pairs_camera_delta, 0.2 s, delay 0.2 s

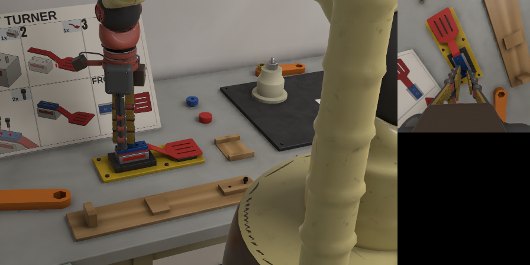R -156 12 1365, -3 86 50, -2 50 -86, 16. Camera 1594, 3 -86 -51

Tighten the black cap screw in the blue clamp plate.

position x=+1 y=+2 z=-4 rotation rx=+0.8 ry=-24.6 rz=-14.5
